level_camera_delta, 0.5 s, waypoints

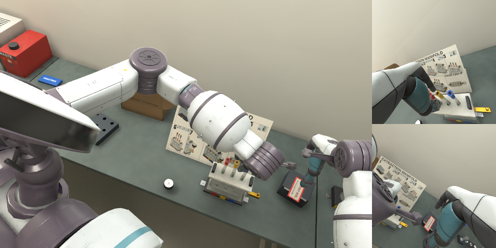R 439 646 414, 0 100 0, 34 0 94, 59, tips 22 3 153, 21 113 155, 9 54 93. L 285 793 512, 0 100 6, 10 6 -99, 14, tips 21 -34 153, 23 -82 155, 9 -54 92. Camera 1063, 8 76 65, 99 -11 0

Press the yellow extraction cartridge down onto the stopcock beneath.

R500500500500500500499t500500500i500500500m500500500 L504515497500492500501t500501500i500500500m500500500
